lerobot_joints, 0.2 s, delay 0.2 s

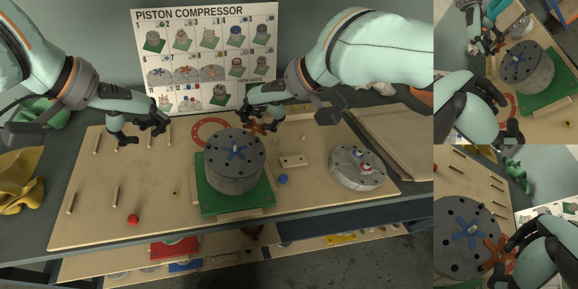R joints 103 71 -73 118 114 -62 27, 485 -86 167, 0 -1 -100, 47 88 0, 8, tips 14 24 91, 15 53 91, 5 37 57. L joints 83 74 -42 128 121 -81 35, 430 115 197, 0 0 -100, -44 90 0, 10, tips 15 -23 91, 14 -55 92, 5 -36 62. Torso joints 155. Base. Head -1 37. Camera 207 -1 460, 63 -1 -78, -2 -100 0
{"right_j1.pos": 103.1, "right_j2.pos": 71.4, "right_j3.pos": -73.1, "right_j4.pos": 118.3, "right_j5.pos": 114.0, "right_j6.pos": -61.6, "right_j7.pos": 26.5, "right_grip.pos": 10, "right_thumb_x.pos": 14.3, "right_thumb_y.pos": 23.9, "right_thumb_z.pos": 90.5, "right_index_x.pos": 14.8, "right_index_y.pos": 52.7, "right_index_z.pos": 91.5, "right_middle_x.pos": 5.4, "right_middle_y.pos": 37.0, "right_middle_z.pos": 56.7, "left_j1.pos": 83.2, "left_j2.pos": 74.0, "left_j3.pos": -41.9, "left_j4.pos": 128.1, "left_j5.pos": 121.1, "left_j6.pos": -81.1, "left_j7.pos": 35.4, "left_grip.pos": 13, "left_thumb_x.pos": 14.5, "left_thumb_y.pos": -22.8, "left_thumb_z.pos": 90.7, "left_index_x.pos": 14.4, "left_index_y.pos": -55.4, "left_index_z.pos": 91.7, "left_middle_x.pos": 5.3, "left_middle_y.pos": -36.3, "left_middle_z.pos": 62.2, "t1.pos": 154.7, "forward.pos": 0.0, "left.pos": 0.0, "turn_left.pos": 0.0, "pan.pos": -1.0, "tilt.pos": 37.0}

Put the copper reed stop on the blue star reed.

{"right_j1.pos": 104.4, "right_j2.pos": 65.9, "right_j3.pos": -75.1, "right_j4.pos": 122.4, "right_j5.pos": 105.1, "right_j6.pos": -60.1, "right_j7.pos": 38.3, "right_grip.pos": 0, "right_thumb_x.pos": 14.3, "right_thumb_y.pos": 26.1, "right_thumb_z.pos": 89.3, "right_index_x.pos": 14.9, "right_index_y.pos": 49.0, "right_index_z.pos": 90.1, "right_middle_x.pos": 5.5, "right_middle_y.pos": 37.1, "right_middle_z.pos": 56.2, "left_j1.pos": 83.2, "left_j2.pos": 74.0, "left_j3.pos": -41.9, "left_j4.pos": 128.1, "left_j5.pos": 121.1, "left_j6.pos": -81.1, "left_j7.pos": 35.5, "left_grip.pos": 12, "left_thumb_x.pos": 14.4, "left_thumb_y.pos": -22.6, "left_thumb_z.pos": 90.8, "left_index_x.pos": 14.0, "left_index_y.pos": -55.8, "left_index_z.pos": 92.1, "left_middle_x.pos": 5.2, "left_middle_y.pos": -36.5, "left_middle_z.pos": 62.4, "t1.pos": 154.7, "forward.pos": 0.0, "left.pos": -0.1, "turn_left.pos": 0.0, "pan.pos": -1.0, "tilt.pos": 37.0}
